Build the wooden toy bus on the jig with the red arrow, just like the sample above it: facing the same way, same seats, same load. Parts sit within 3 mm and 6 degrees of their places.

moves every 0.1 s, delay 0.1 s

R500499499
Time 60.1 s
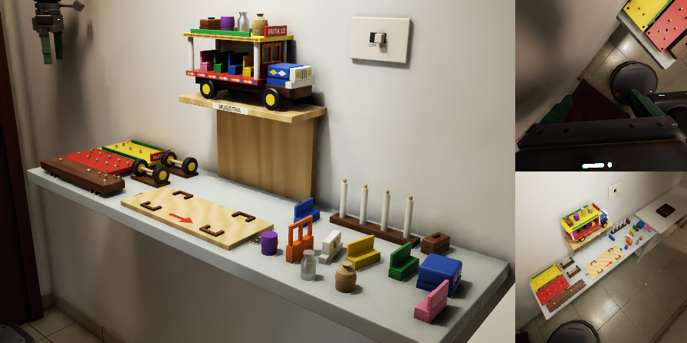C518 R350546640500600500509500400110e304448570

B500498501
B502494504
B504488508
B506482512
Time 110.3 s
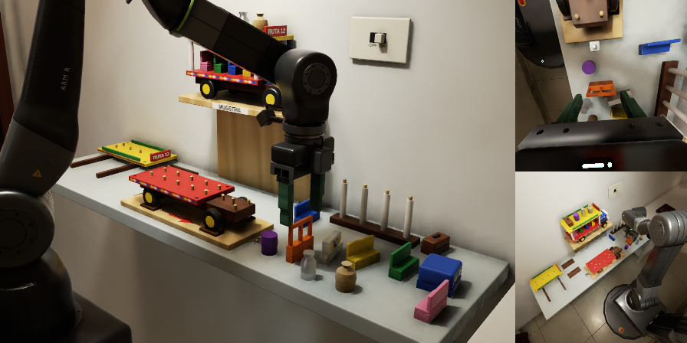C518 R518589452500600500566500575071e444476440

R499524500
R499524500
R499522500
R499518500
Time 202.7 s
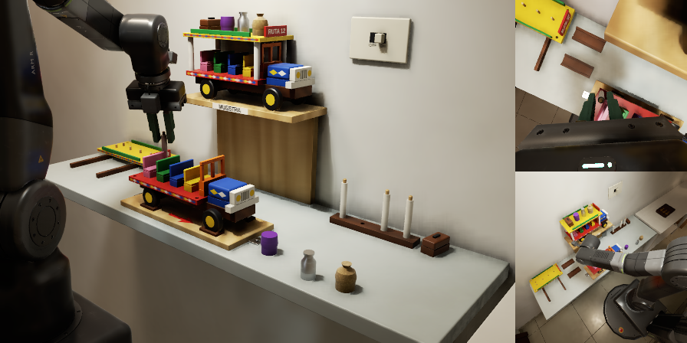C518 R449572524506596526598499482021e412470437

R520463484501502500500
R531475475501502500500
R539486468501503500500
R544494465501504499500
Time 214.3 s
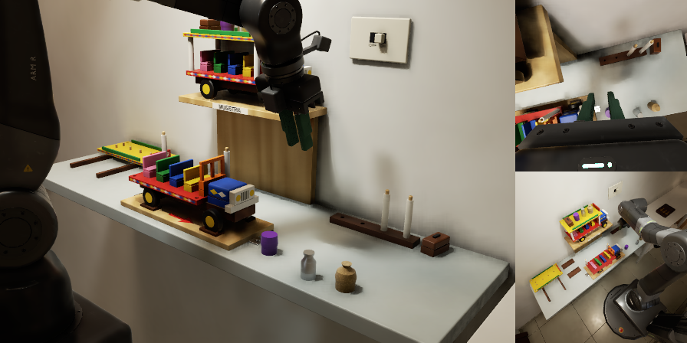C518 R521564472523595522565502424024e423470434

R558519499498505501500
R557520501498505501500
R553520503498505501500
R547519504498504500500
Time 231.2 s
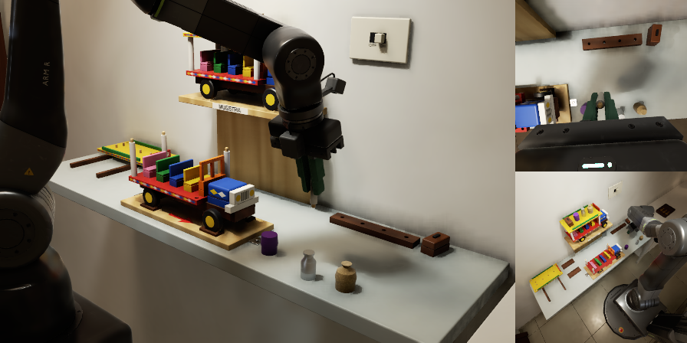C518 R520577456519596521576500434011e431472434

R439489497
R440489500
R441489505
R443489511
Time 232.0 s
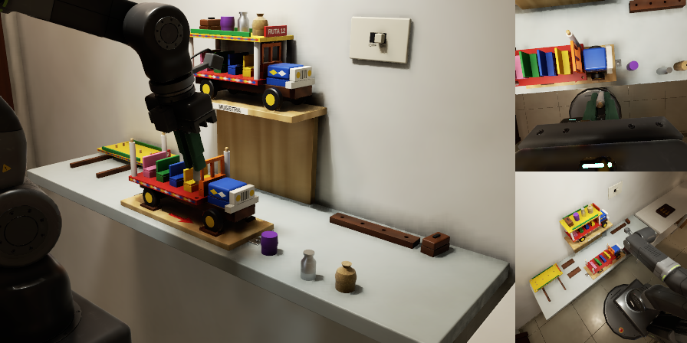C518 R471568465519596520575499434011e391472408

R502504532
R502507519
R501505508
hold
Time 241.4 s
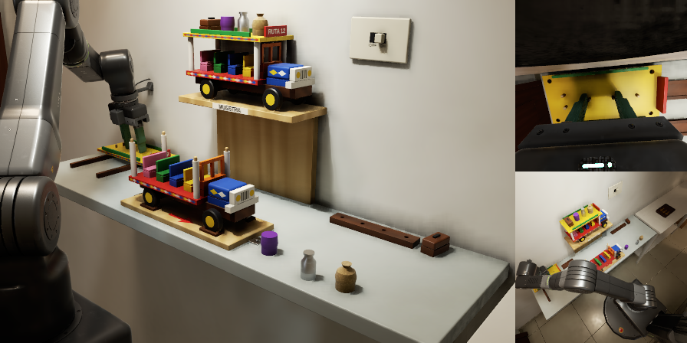C518 R417600594510599511575500434050e402502504

R500467498
R500461495
R500458487
R499459476
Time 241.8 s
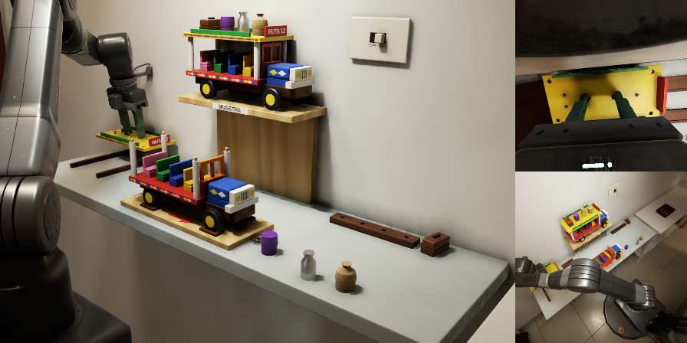C518 R417588594510599512575500434050e403498500

R498463464
R498469455
R501475448
R505480443
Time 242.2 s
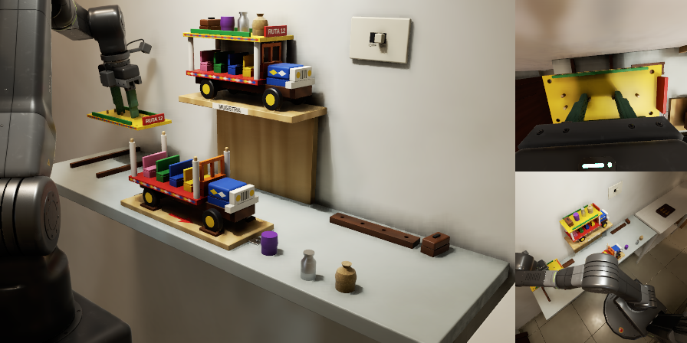C518 R416571576510599512575500434050e404483479

R513483441
R520486442
R526488445
R530489446
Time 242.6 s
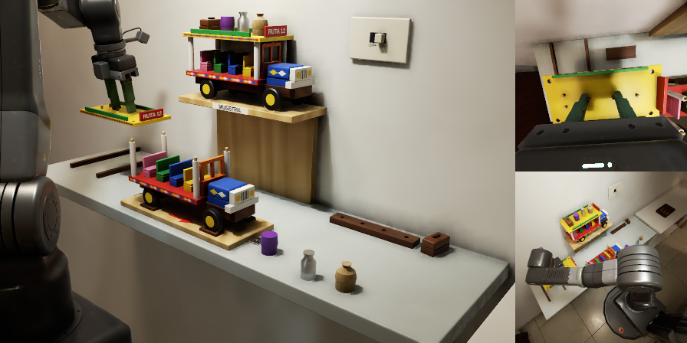C518 R421565555510599512575501434050e406475461

R533490447
R535491448
R537492450
R538492451
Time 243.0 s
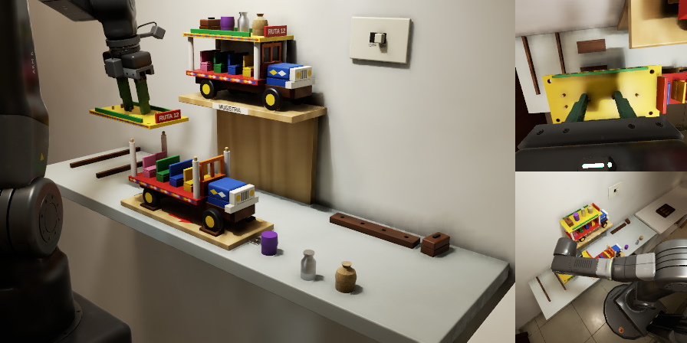C518 R435560532510599512575501434050e410470440

R538493452500499500500
R538495454
R535501458
R529507465
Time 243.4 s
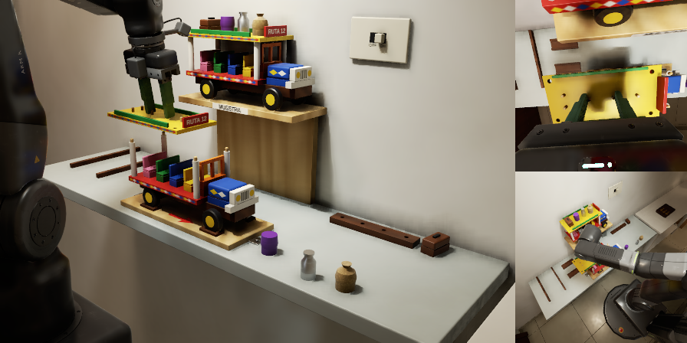C518 R452558511509599513576501435050e409469425

R519512478
R510515489
R504510497
R501503499
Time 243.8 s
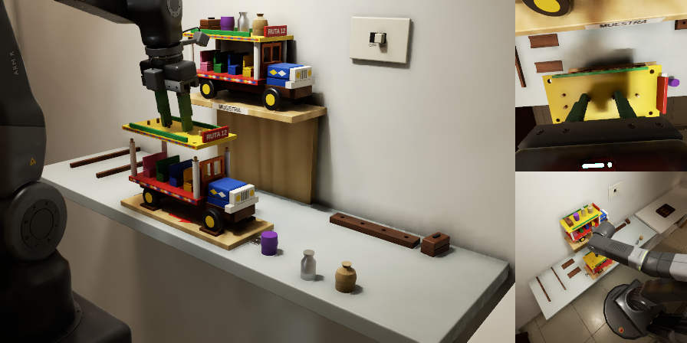C518 R461563500509599512576501435050e407469423

hold
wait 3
R500500501
hold
hold
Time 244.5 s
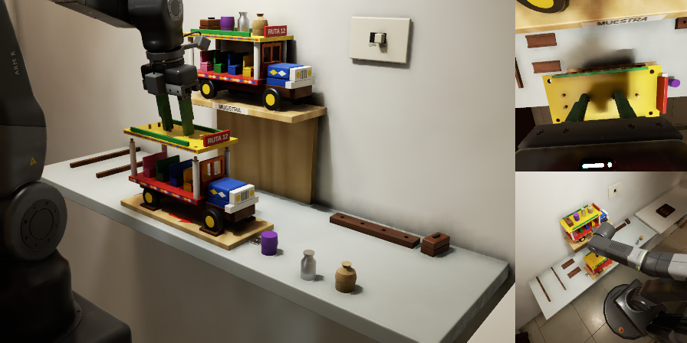C518 R461564500510599512576501435050e408469423

hold
R500504500500501500500
R499507501499501499500
R499507501
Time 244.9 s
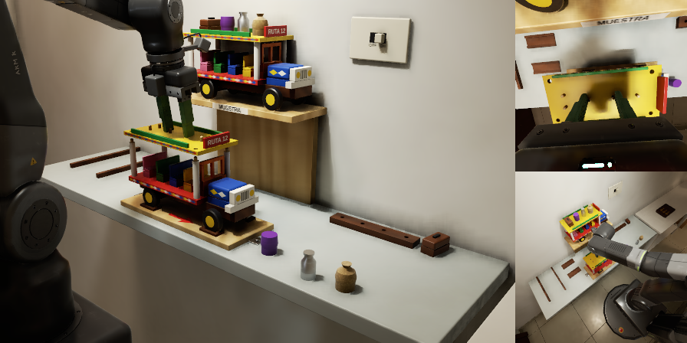C518 R461565501510599512575500434050e408469423

R499505500500500500500
R500504499
R500502500
R500501500
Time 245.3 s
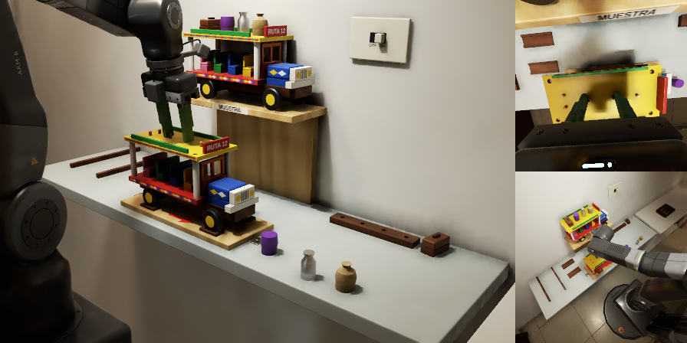C518 R461567501510599512575500434050e408469425

hold
hold
hold
R500501500
R500503500500500500514
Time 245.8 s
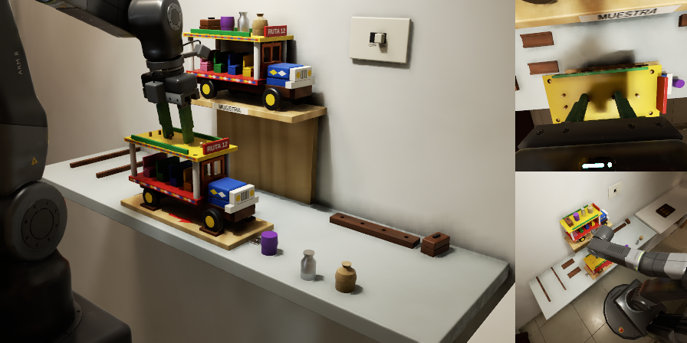C518 R461568501510599512575500434050e409469425

R500502500500500500510
hold
hold
hold
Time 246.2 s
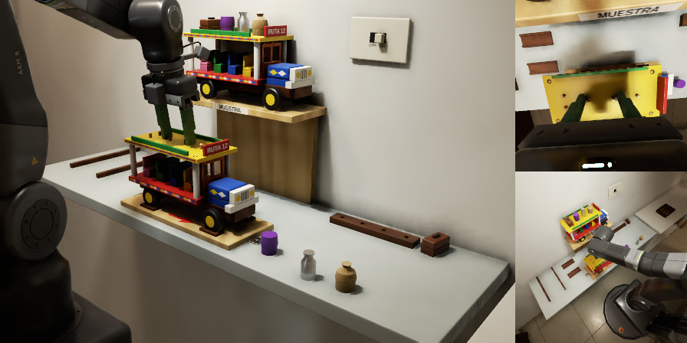C518 R461568501510599512575500434060e409469426

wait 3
R500489499
R501478498
R506472492
R514473485499500501483
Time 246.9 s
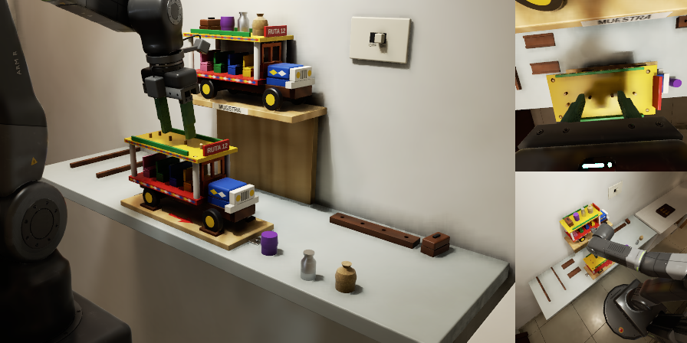C518 R461562500510599512575500434060e407469422

R527483473497500502500
R538496462497500503500
R543507456497500503500
R544513454496500502500
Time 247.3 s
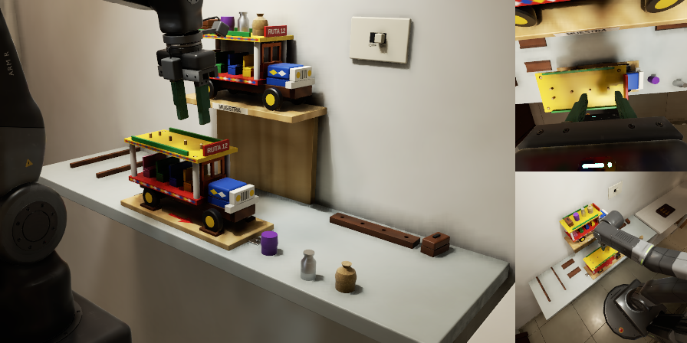C518 R472556490507599509575501434043e406469422

R543517455496500502500
R542521456496500503500
R539526459496500502500
R535532464496500502500
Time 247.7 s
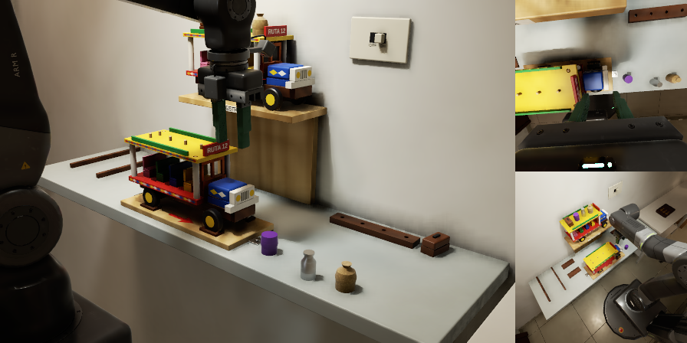C518 R493565468502600504575501434043e416470432

R527537472
R519541480498500500500
R510541487498500500500
R506538493
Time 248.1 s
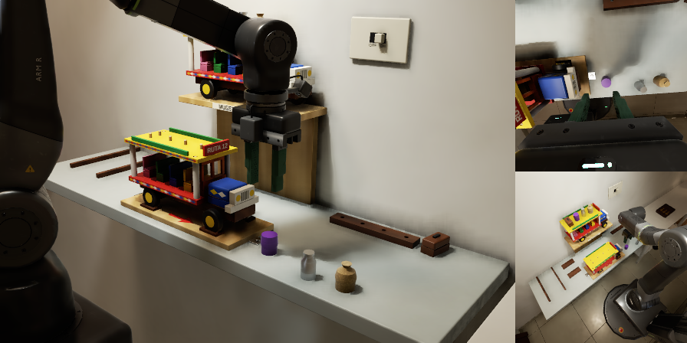C518 R504581457500600501575501434043e431472438

R502532497
R500524499
R499512500
hold
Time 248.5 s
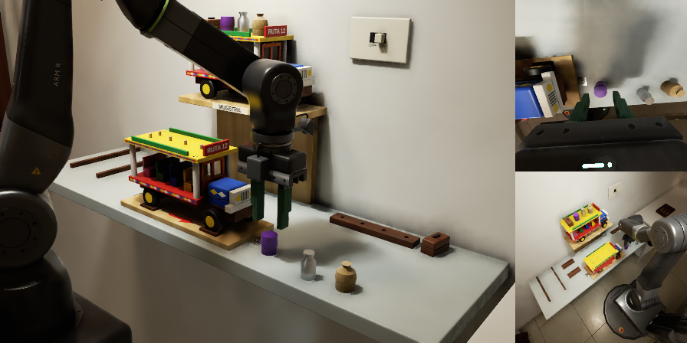C518 R505593456499600500576501434043e437474440

hold
hold
hold
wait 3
R499506501
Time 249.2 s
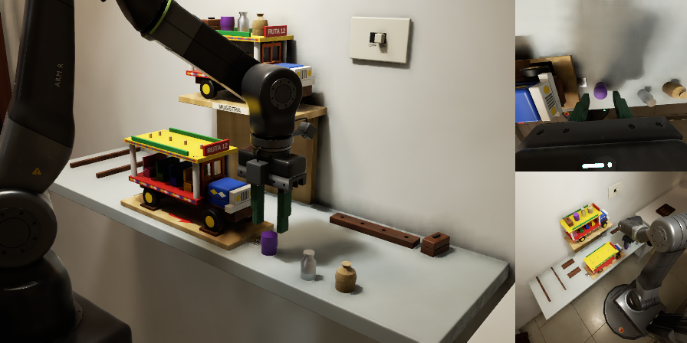C518 R505594456500600500575500434043e437474441

R498513501
R498517501
R499518500
R500517500
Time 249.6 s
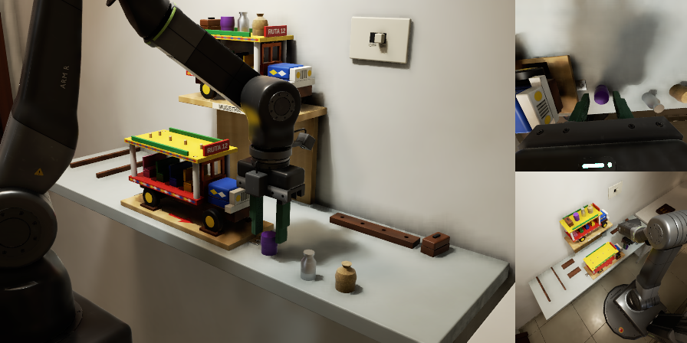C518 R505601456500600500575500434043e442476443

R499514500
R499507500
hold
hold
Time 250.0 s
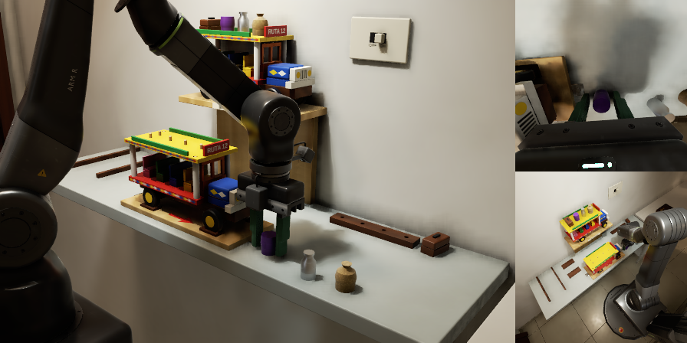C518 R505605456500600500575500434043e445477444

R499499500500500500460
R499500500500500500460
R499500500500500500460
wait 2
R500499500500500499470
hold
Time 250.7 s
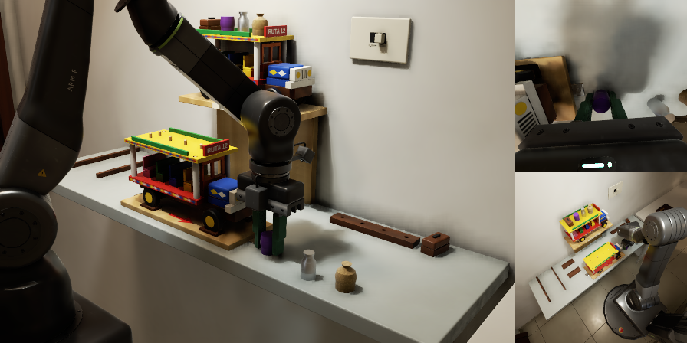C518 R505605456500600500575500434029e445477444

R499499500500500500500
hold
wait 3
R499490500
R499479500
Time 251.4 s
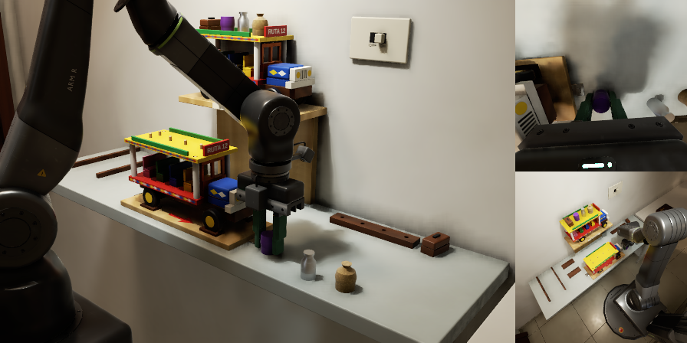C518 R505604456500600500575500434029e443476444

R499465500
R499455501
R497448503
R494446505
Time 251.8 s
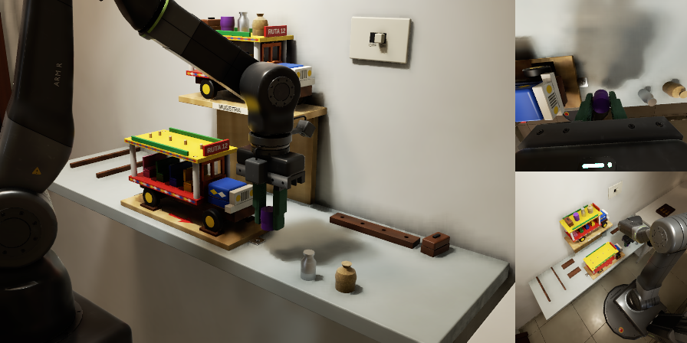C518 R505588456500600500575500434029e431472438

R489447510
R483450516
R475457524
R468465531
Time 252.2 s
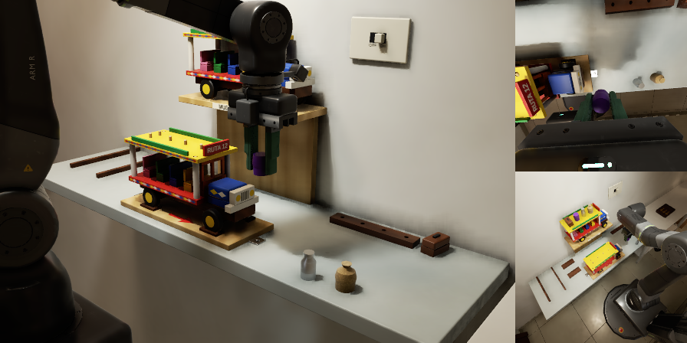C518 R500567461501600500575500434031e420470433

R463475537
R459483541
R457487542
R457490542
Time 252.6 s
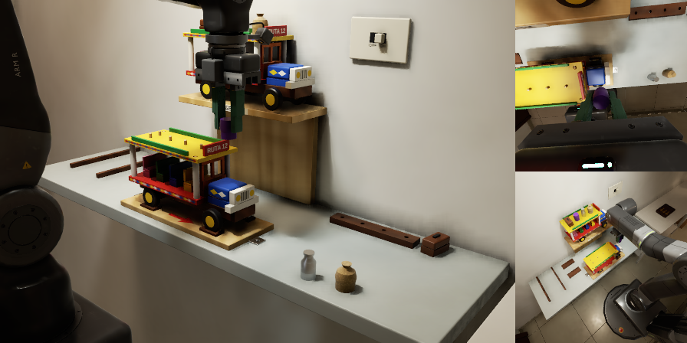C518 R484555476501600500575499434029e410469428

R458493543
R459496542
R463502538
R468508532
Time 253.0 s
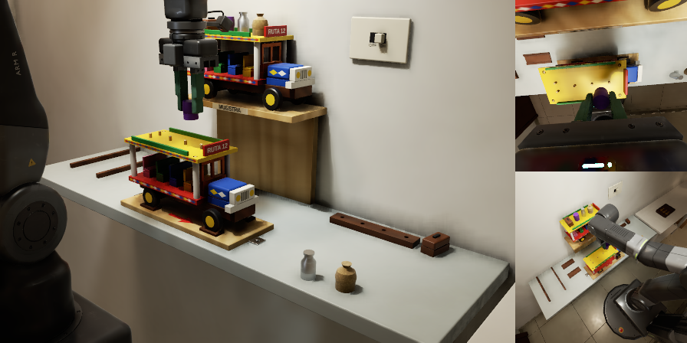C518 R464551496501600500575499434029e409469426

R480514521
R491516509
R497511503
hold
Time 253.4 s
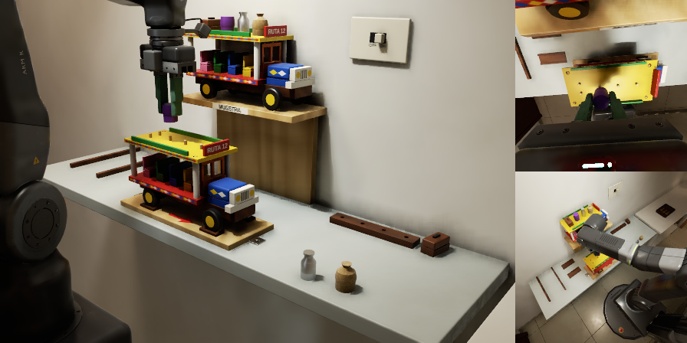C518 R456556504500600500575500434029e410469429

R500501500
hold
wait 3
R501500499
hold
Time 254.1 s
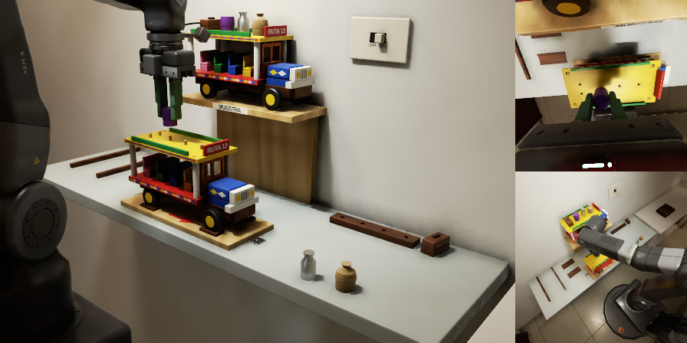C518 R456557504500600500575500434029e410469429

hold
R500500500
hold
R499502500
R499507500500500501500
R499510500
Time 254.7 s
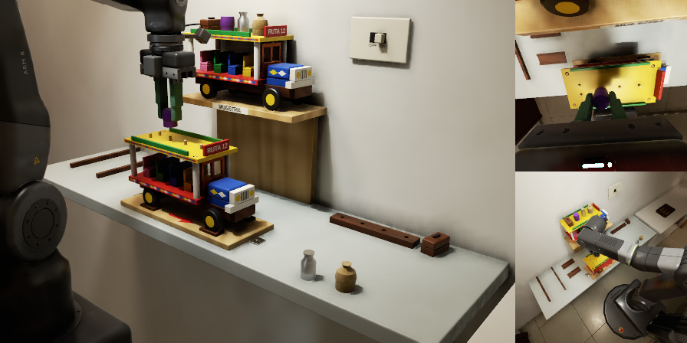C518 R456558504500600500575500434029e410469429

R499511500
R499509500
R500506500
R500504500
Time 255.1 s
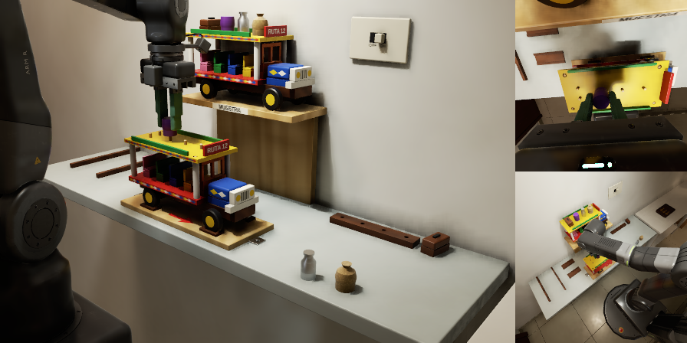C518 R456563504499600500575501434029e411469431

R500503499
R500502499
hold
R500500500
